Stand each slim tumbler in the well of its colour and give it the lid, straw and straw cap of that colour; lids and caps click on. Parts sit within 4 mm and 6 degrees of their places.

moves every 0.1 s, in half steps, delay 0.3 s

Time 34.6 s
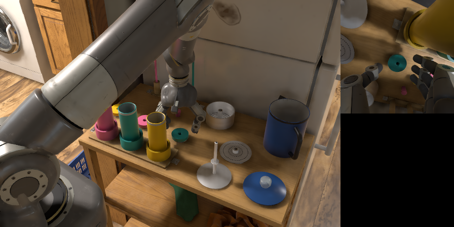C538 R503693475500600500402500522075t500449676i530548678m500548678r470548678e503558402

R499516498t500505500i500495500m500495500r500495500
R500506500t500505500i500495500m500495500
Rt500505500i500495500m500495500r500495500
Rt500505500i500495500m500495500r500495500
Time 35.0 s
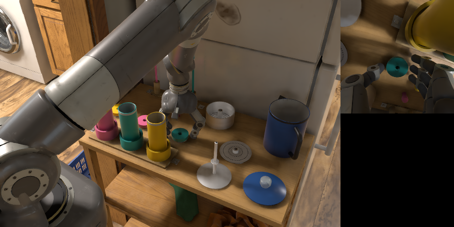C538 R503700475500600500402500522063t500455676i530542678m500542678r470542678e504561405

Rt500505500i500495500m500495500
Rt500499500i500495500m500500499r500495500
Rt500499500i500495500r500495500
Ri500495500
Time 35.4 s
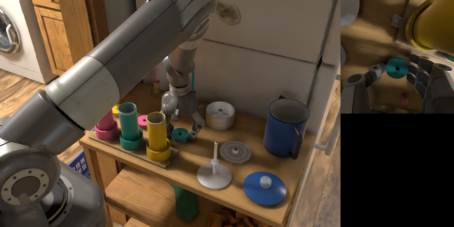C538 R503700475500600500402500522056t500459676i530537678m500538678r470537678e504562405

Ri500495500r500496500
Ri500495500m500501501r500496500
Ri500495500r500496500
Ri500495500r500496500
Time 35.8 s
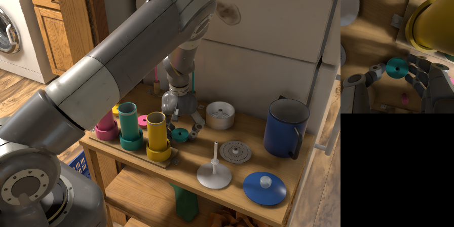C538 R503700475500600500402500522057t500458676i530532678m500539677r470532678e504562405

Ri500495500r500496500
Ri500495500r500496500
Ri500495500r500496500
Ri500499500r500496500
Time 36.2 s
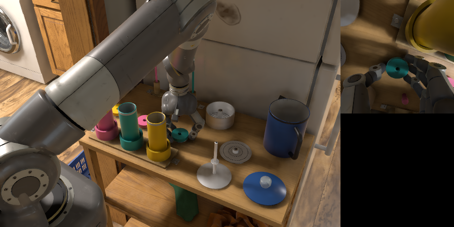C538 R503700475500600500402500522058t500458676i530526678m500540678r470527678e504562405

Rr500496500
Rr500496500
Rr500496500
Rt500505499i500496499m500497499r500498499
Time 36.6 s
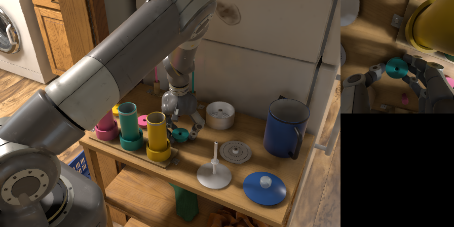C538 R503700475500600500402500522059t500458676i530523678m500540678r470524678e504562405

Rt500517496i500491497m500491498r500494497
Rt500527493i500486495m500485497r500489496
Rt500529491i500485494m500486497r500487495
Rt500528492i500483495m500484497r500486496
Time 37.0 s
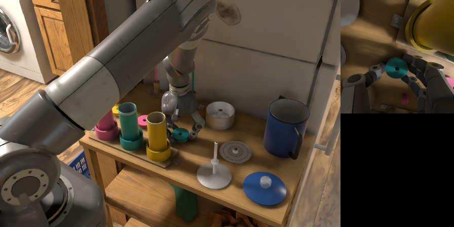C538 R503700475500600500402500522055t500459675i530522678m500538678r470521678e504562405

Ri500483495
hold
hold
R500480500
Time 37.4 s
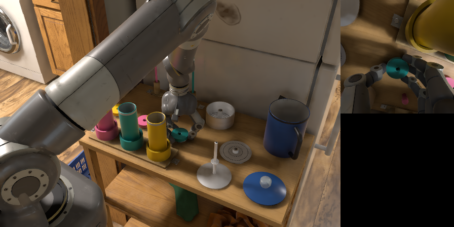C538 R503700475500600500402500522052t500462675i530522678m500538678r470520677e504562405

R500460500
R500434500
R500416500
R497402499e487446464
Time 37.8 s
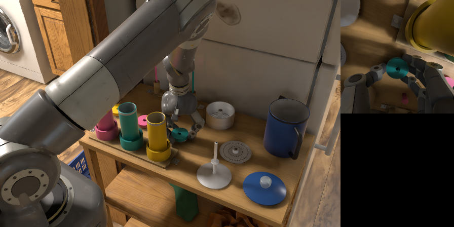C538 R503697475500600500402500522052t500462675i530522678m500537678r470520677e503559403

R490396497
R477398495
R459404493
R439418490498502501500
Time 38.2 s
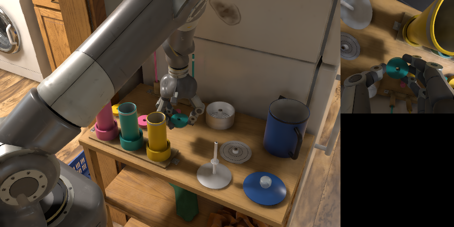C538 R502675475500600500402500522052t500462675i530522678m500537678r470520677e500546396

R423434487498506501500
R407458484500510500500
R400478483500510500500
R403492484498508501500e467478503
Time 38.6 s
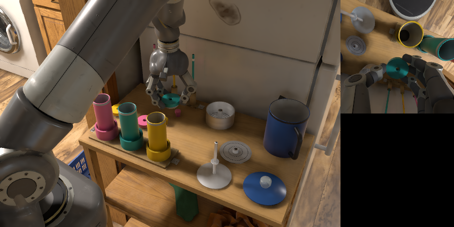C538 R492659473500600500403500523052t500462675i530522678m500537678r470520677e491533390

R412502485498506501500
R432506488499504503500
R452504492501502502500
R476502494
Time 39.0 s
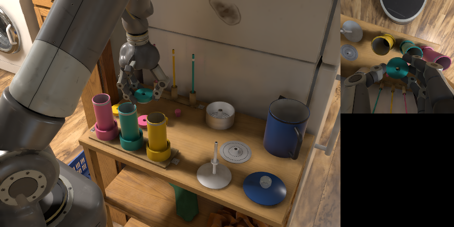C538 R468655469501600500405501530052t500462675i530522678m500537678r470520677e482527390

R493500498
hold
hold
R500510500499502503500
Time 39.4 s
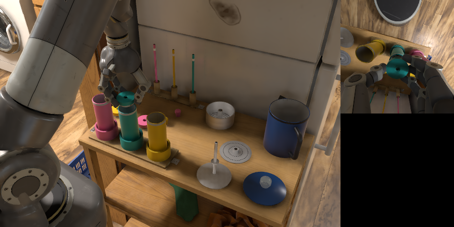C538 R462655468500600500405500531052t500462675i530522678m500537678r470520677e480526391

R499518498499502504500
R500522500499500504500
R500520500
R498518501499500503500
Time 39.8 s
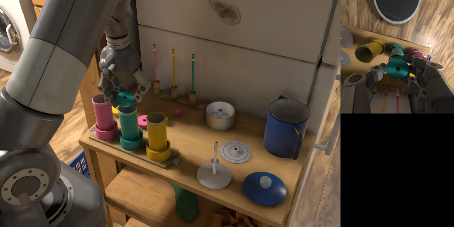C538 R462657468499600500405499532052t500462675i530522678m500537678r470520677e481528392

R500516500
R502516499
R499516498
R499518498
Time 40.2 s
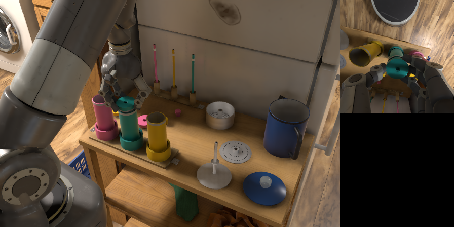C538 R461661468497600499405497532052t500462675i530522678m500537678r470520677e483530394

R499522498
R499526498500500500500
R499530498
hold
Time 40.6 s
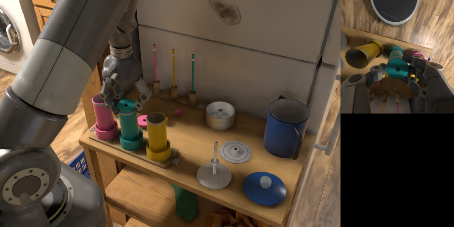C538 R462663468497600500405497532052t500462675i530521678m500537678r470520677e483531395

R499524498
R499510498
R499490498
R499484498
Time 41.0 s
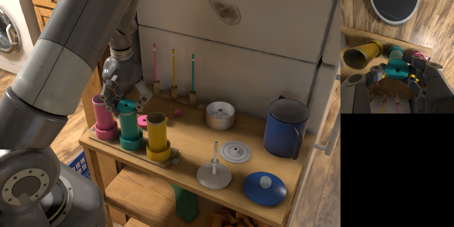C538 R462665468497600500405497532050t500462675i530521678m500536677r470517676e484532396

R500480500
hold
hold
R500498500
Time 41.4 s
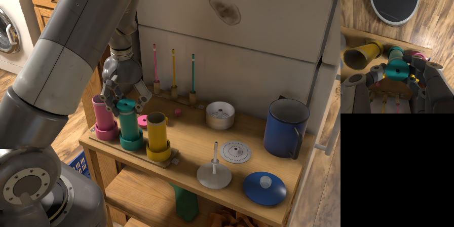C538 R462663468497600500405497532050t500462675i530521678m500537678r470518677e483530394

hold
Rt500520495i500488496m500489498r500491497
R502506499t500507499i500496499m500496499r500497499
R504512499t500499500i500501500m500501500r500501500
R504508499t500498500i500502500m500502500r500502500
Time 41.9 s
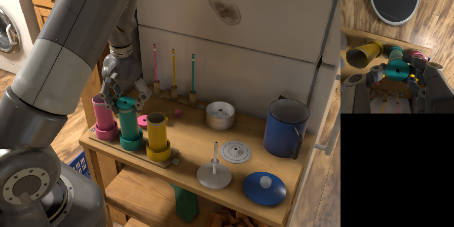C538 R461662468497600500405497532051t500462675i530521678m500537678r470518677e483530394

Rt500497500i500503500m500503500r500504500
Rt500497500i500504500m500504500r500505500
Rt500488500i500521499m500512500r500517501
Rt500483500i500523499m500513500r500531500
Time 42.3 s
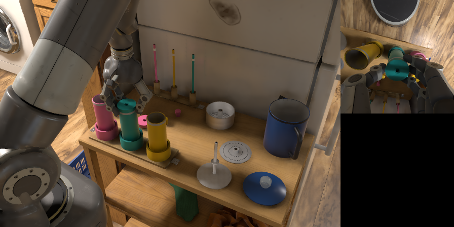C538 R462664468497600499405497532056t500459675i530524679m500539678r470520677e484531395

R500500500t500488500i500523499m500509500r500530500
Rt500496500i500511499m500501500r500516500
Rt500503500i500503500r500504500
R502490506
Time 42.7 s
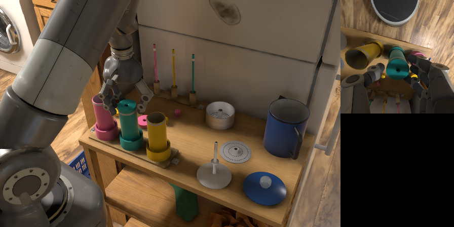C538 R462664468497600500405497532080t500446676i530545678m500550678r470545678e483531395

R507470521r500498500
R507456542
R498452566
R488464579500494500500
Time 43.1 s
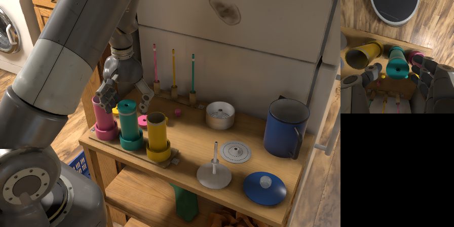C538 R463662469497600500405497532077t500448676i530549678m500549678r470550678e483530394

R481484573504484499500
R477500559506474498500
R478506550508466499500e504528530
R475512547510464499500e506528528
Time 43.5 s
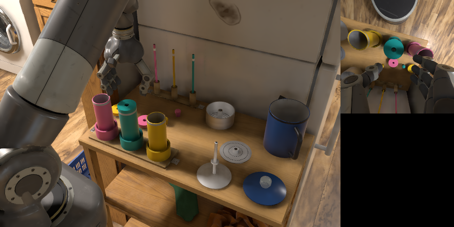C538 R461653485497600500404497526076t500449676i530549678m500549678r470549678e482534401

R473518550510464499500
R470522551510464499500
R468526552509464497500
R468532548508466497500
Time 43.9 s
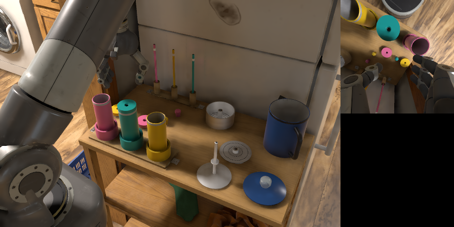C538 R455656496497600505400497500076t500449676i530549678m500549678r470549678e482541409

R471540544508468499500
R476556539506476500500
R481578530
R486594520502498499500
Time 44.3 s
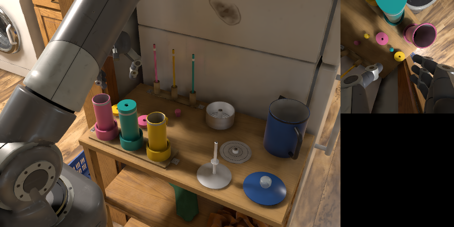C538 R449662506497600509403499476076t500449676i530549678m500549678r470549678e480549417

R495598508e503556531
R500584500e508550523
R501562497
R500536500
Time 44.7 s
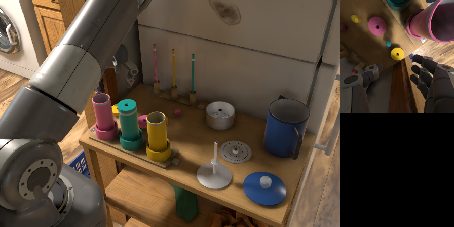C538 R445680512496599510405500469076t500449676i530549678m500549678r470549678e479562426

R500514500
R502502499
hold
hold
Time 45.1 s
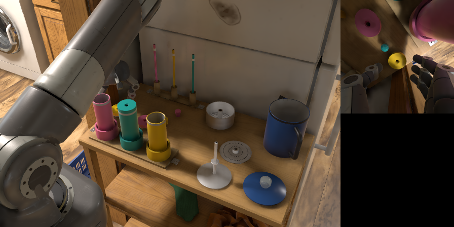C538 R445691512496599511405500469076t500449676i530549678m500549678r470549678e479567429

R501518497503500501500t500505500i500495500m500495500r500495500
R501536497
R501542497t500505500i500495500m500495500
R500534500t500505500i500495500m500495500r500495500
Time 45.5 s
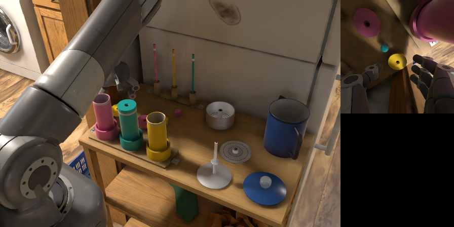C538 R445692512496599511405500469076t500449676i530549678m500549678r470549678e480568429

R500518500t500505500i500495500m500495500r500495500
Rt500505500i500495500m500495500
Rt500505500i500495500m500495500r500495500
Rt500505500m500495500r500496500
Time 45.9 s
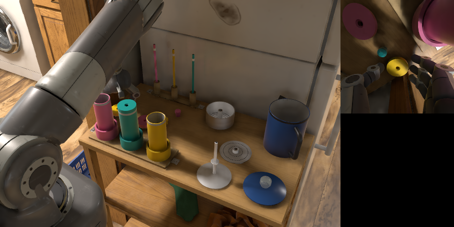C538 R446699512496599512405500469063t500455676i530542678m500542678r470542678e480572431

Rt500505500i500495500m500495500r500496500
Rt500499500i500495500m500499500r500496500
Rt500499500r500496500
Ri500495500r500496500
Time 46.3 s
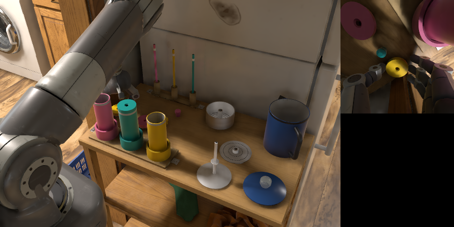C538 R445700512496599512405499469055t500459676i530540678m500538678r470538678e480572431

Ri500495500r500496500
Rr500496500
Ri500495500r500496500
Ri500495500r500496500
Rr500496500
Ri500495500r500496500
Ri500495500r500496500
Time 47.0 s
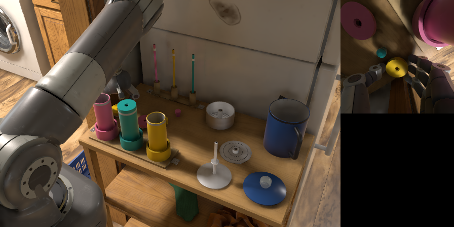C538 R446700512496599512405499469057t500458676i530534678m500538678r470529678e480572431

Rr500496500
Ri500495500r500496500
Rr500496500
Ri500495500r500496500
Rr500501500
Ri500496500
Ri500496500
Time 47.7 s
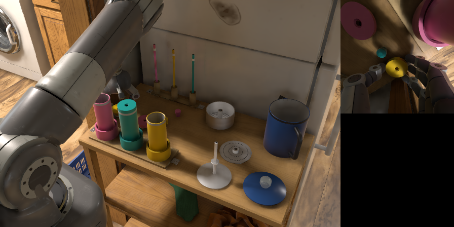C538 R446700512496599512405500469057t500458676i530528678m500538678r470523678e480572431

Ri500496500
Ri500496500
Ri500496500
Ri500496500
Ri500496500
Rt500506499i500498499m500496499r500498499
Rt500517496i500493498m500491498r500492498
Rt500528492i500487496m500485497r500487496
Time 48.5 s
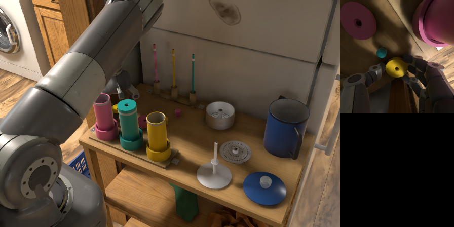C538 R445700512496599512405500469056t500458676i530523678m500538678r470525678e480572431

Rt500529491i500486495m500484496r500486495
Ri500484495m500482496r500487496
Rr500487496
Rt500527492
R500500500
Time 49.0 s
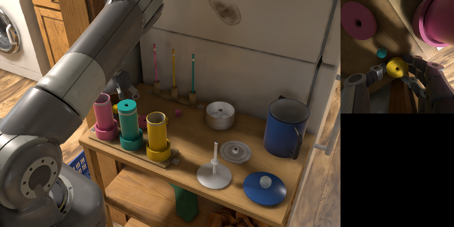C538 R446700512496599512405500469052t500462675i530522677m500537678r470521677e480572431

R502486499
R500466500
R500440500
R499420498
R501408497
R504402494e505446466
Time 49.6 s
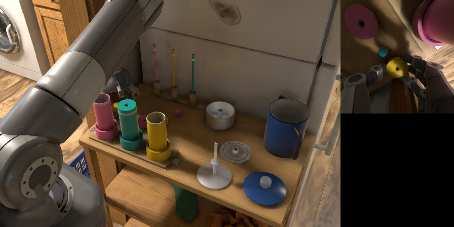C538 R446695512496599512405500469052t500462675i530522678m500537678r470521677e480567429

R510400486e509446461
R518404474
R526414461
R535424449
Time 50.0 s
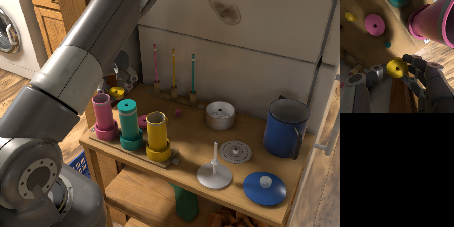C538 R446674511496599513405500469052t500462675i530522678m500537678r470521677e481554421

R545440437
R552456426
R556472420
R558484418e526466425
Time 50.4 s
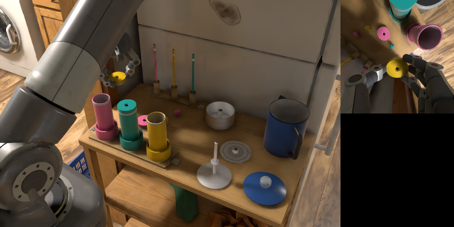C538 R453656501496599513405500469052t500462675i530522678m500537678r470521677e484541407

R557494416e525472427
R559500415e519474427
R559502417e515476429
R558504418497500499500e512480432
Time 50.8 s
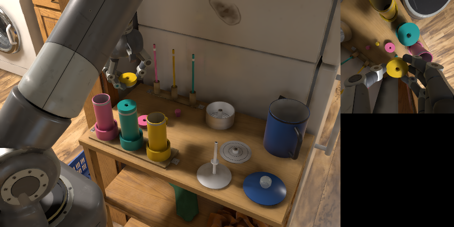C538 R465650484496599513405500469052t500462675i530522678m500537678r470521677e489532390

R554508421e509484435
R549512429498500501500e507488442
R538518446
R524520466
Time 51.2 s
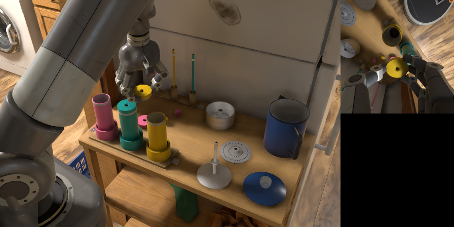C538 R479651463497599512405501469052t500462675i530522678m500537678r470521677e492527374

R511514483
hold
hold
R500500500
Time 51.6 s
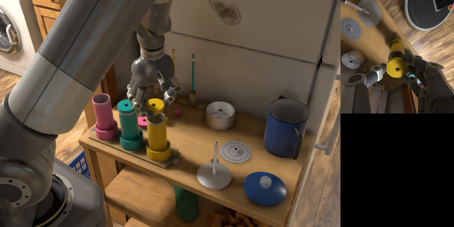C538 R485655455496599512405500469052t500462675i530522678m500537678r470521677e493527368

R500502500
R500508500498500501500
R502516499496500501500
R502520499496500501500
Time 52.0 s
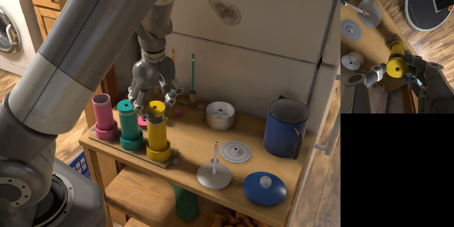C538 R485655455496599511405500469052t500462675i530522678m500537678r470521677e493527368

R500520500497500503500
R500518500
R500516500
R500516500
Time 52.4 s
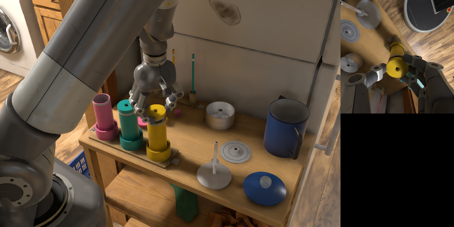C538 R485660454494599509405497469052t500462675i530522678m500537678r470521677e496529371

R500516500
R500516500
R500524500
R500528500
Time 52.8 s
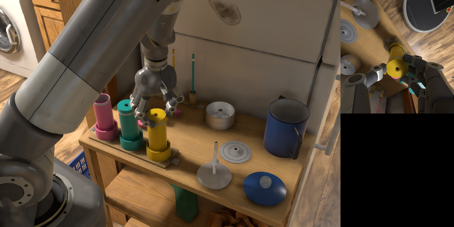C538 R485662455494599509405497469052t500462675i530522678m500537678r470521677e497531372

R500530500
hold
R502524499
R501510497
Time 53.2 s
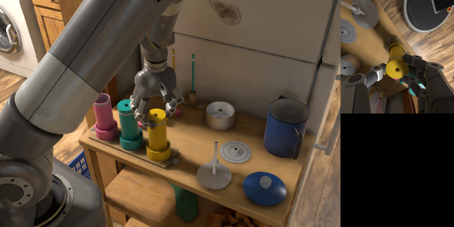C538 R485664455494599509405498469051t500462675i530521677m500537678r470520676e497532373

R501498497
R501492497
R500488500
R500488500
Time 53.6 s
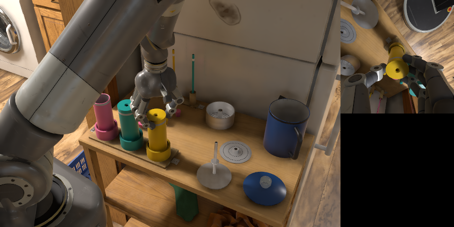C538 R485663455494599509405497469051t500462675i530522677m500537678r470520676e497531373

hold
hold
hold
R499506503t500514497i500492498m500491499r500494499
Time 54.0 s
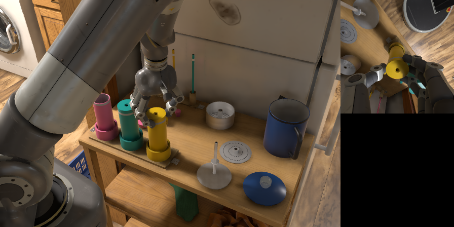C538 R485662454494599509405497469051t500462675i530522678m500537678r470520677e496530372

R499510504t500501500i500499500m500499500r500499500
R501508504t500498500i500501500m500501500r500501500
Rt500497500i500503500m500503500r500503500
Rt500497500i500504500m500504500r500504500
Rt500492500i500513500m500508500r500514500
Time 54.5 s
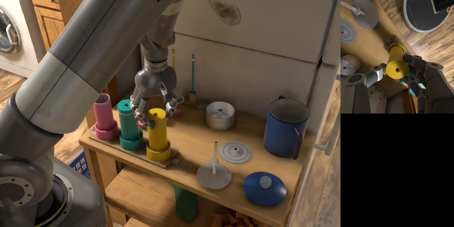C538 R485663455494599509405497469054t500461675i530522678m500538678r470520677e497531373

Rt500484500i500525499m500513500r500529500
Rt500488500i500525499m500509499r500527500
Rt500494501i500515500m500503500r500516501
Rt500501500i500505500
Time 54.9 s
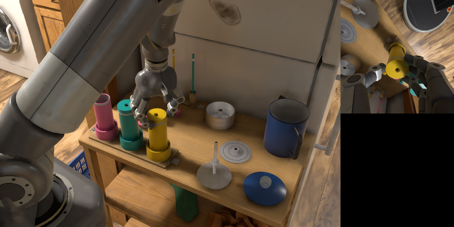C538 R485663455494599509405497469064t500456675i530530678m500543678r470528677e497531373

R500490500
R500472500t500502500i500499500r500499500
R498448505
R495428515
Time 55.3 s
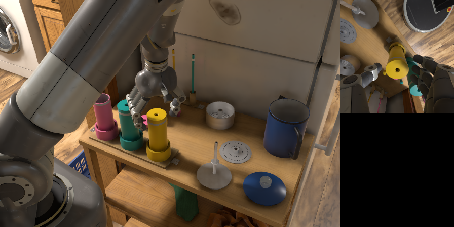C538 R485663455494599509405497469078t500447676i530550678m500549678r470549678e497531373

R491432522498506501500
R490462527496518501500
R490490527496528501500
R493502522496534499500e492502526
